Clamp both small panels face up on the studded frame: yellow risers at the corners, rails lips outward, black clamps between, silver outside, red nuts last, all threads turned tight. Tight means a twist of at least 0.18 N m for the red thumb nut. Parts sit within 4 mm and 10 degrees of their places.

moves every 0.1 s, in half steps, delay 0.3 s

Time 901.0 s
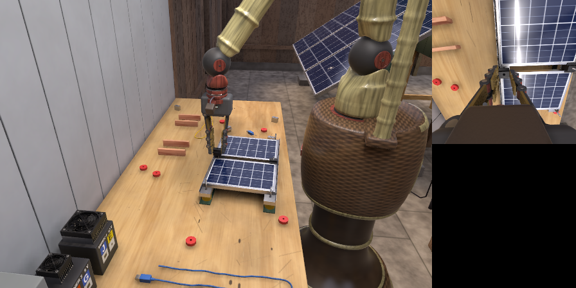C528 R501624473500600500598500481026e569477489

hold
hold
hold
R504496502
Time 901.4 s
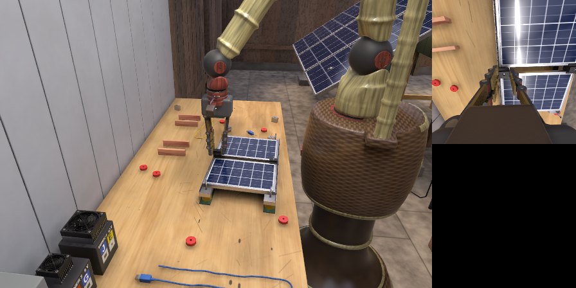C528 R501626473500600500598500481026e569478489

hold
R503502501
R503506501
hold
hold
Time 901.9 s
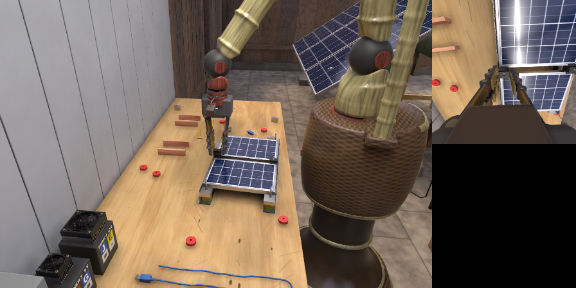C528 R501626473500600500598500481026e569478489

hold
hold
R501504502500500500514
R501508502
R503506501
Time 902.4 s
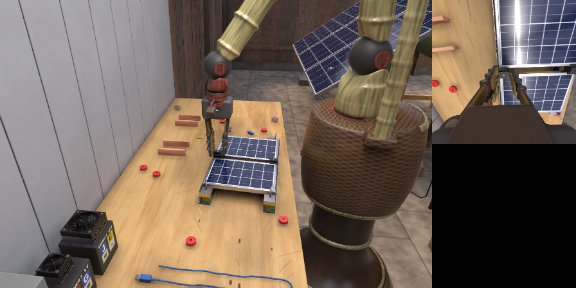C528 R501627473500600500598500481026e568478489

hold
hold
hold
hold
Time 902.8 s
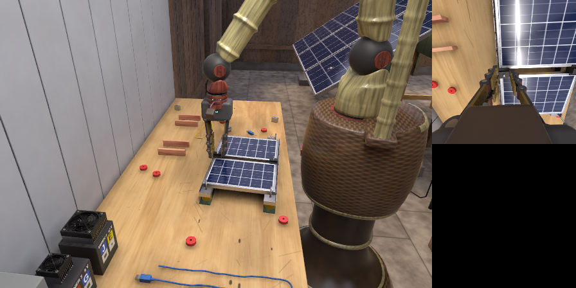C528 R501629473500600500598500481026e567479488

hold
hold
R504478502498498501500
R509462507498490501540
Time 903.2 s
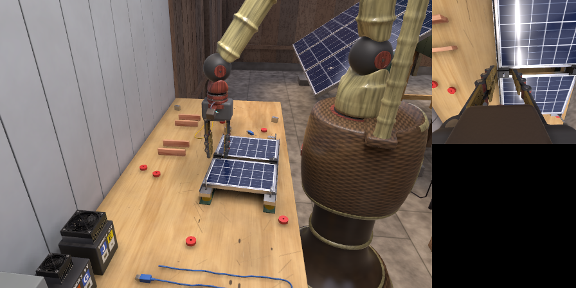C528 R501628473500600500598500481040e567479488

R522452522500466500540
R538460538500440500540
R546474547500424500540
R550490550500418500540
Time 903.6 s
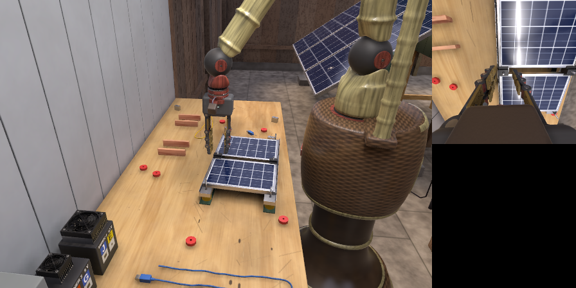C528 R503623475500600500600500492040e572475490

R551498551502414499540
R551498551502414499538
R551498551502414499500
R551500551500414500500
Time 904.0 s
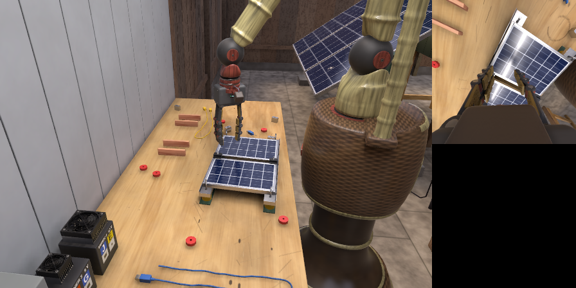C528 R512620484500600499591501542056e579471494

R550510550497418502500
R544522544493426504500
R529532529489450504500
R513532514486476504500
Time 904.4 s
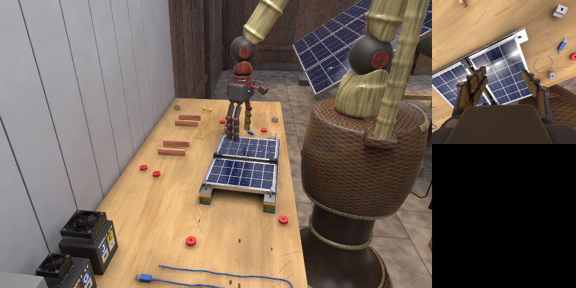C528 R523621496499600498542502591090e587468500

R505520504
hold
R502496499501500502500
hold
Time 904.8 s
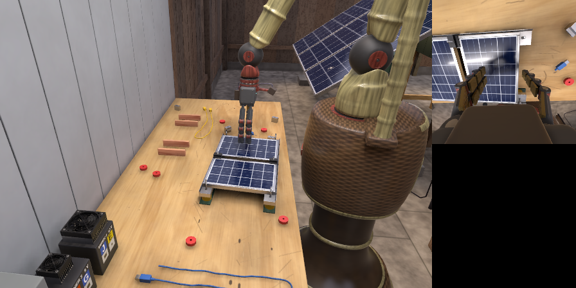C528 R527627500498599489519511598090e585471504

hold
R504504502
R505510501
R504514500
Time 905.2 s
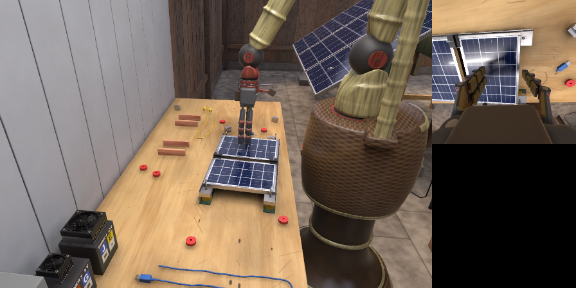C528 R527627500498599490519511598090e586471503

R502512499
R503506501498502501500
hold
R504496502500500500500
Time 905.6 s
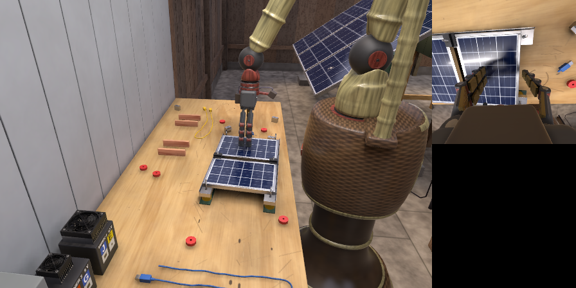C528 R527630500498599490519511598090e584472504

R503496501
hold
hold
R502496499
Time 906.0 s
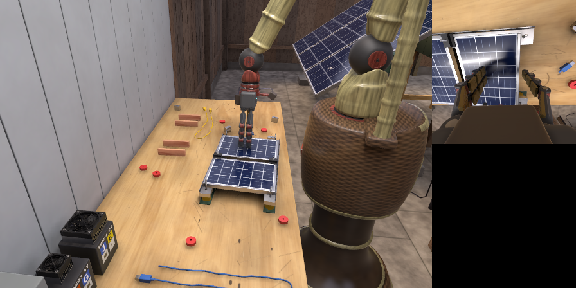C528 R527631500498599489519511597090e584473504

R501496497
R502498496
R502498496
R502498496
R501496497
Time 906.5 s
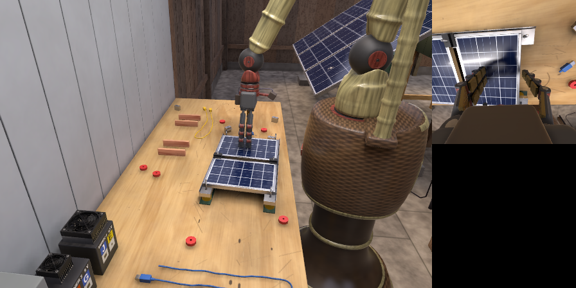C528 R527631499498599489520511597090e583473503

R500496496
hold
hold
hold
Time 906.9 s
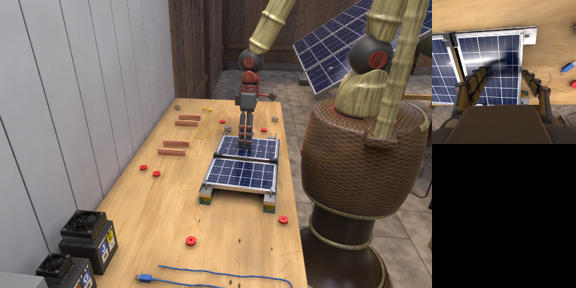C528 R527631498498599489520511597090e583473503

R503494501
R503490501
R503486501
R501484502
R501486502
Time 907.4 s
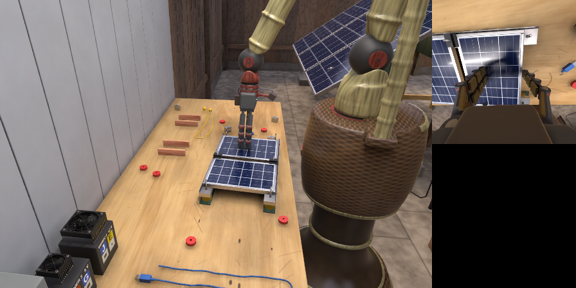C528 R527630498498599489519511597090e584472503

hold
hold
hold
R503498501
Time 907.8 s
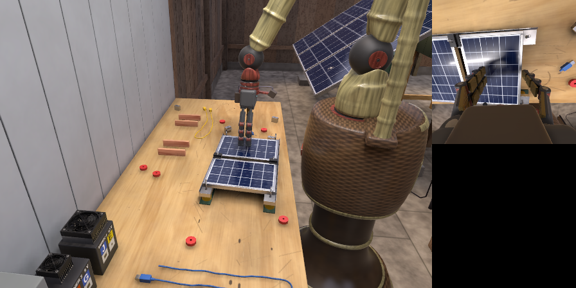C528 R527628498498599489520511597090e585471503

hold
R503498501
R503498501
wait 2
R508484509500496500461
R514474524503490501500
R530476555505476501500
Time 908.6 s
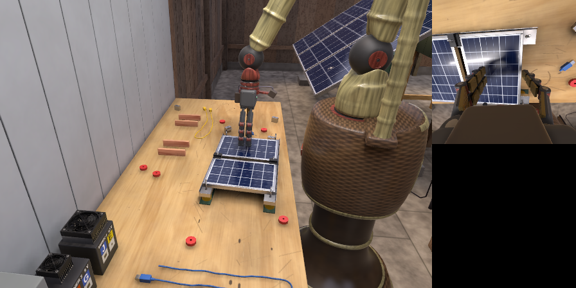C528 R527628498498599489520511597090e585471503

R546486582510462501500
R555494602513454499500
R558500612515450498500
R559506614512448500500
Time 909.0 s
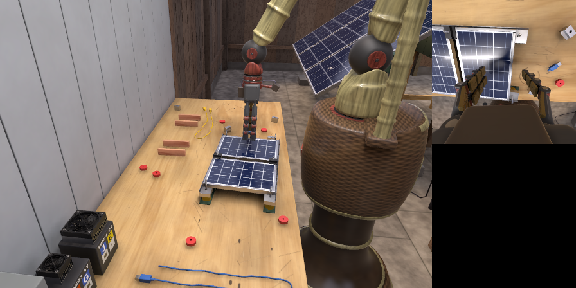C528 R532624508498600492502508600085e591469506

R559508614507446500500e519504533
R564512613504446500500
R562512614504448500500
R559512614504448500500
